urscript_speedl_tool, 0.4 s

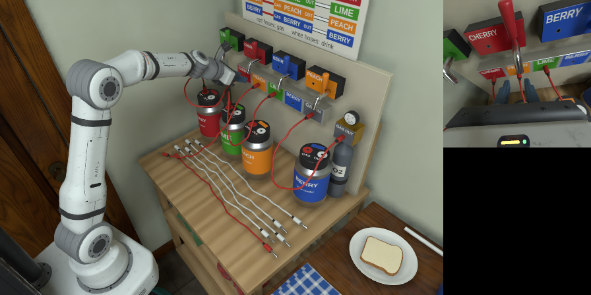R 15 606 1041, 63 57 53, 57 11 -81, 30. Base. Camera 966, -6 67 74, 100 9 0

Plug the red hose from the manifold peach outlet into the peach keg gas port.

speedl(in_tool([-0.015, -0.040, -0.214, 0.00, -0.22, 1.76]), a=5)
rq_move(203)
set_base([0.000, 0.000, 0.000])
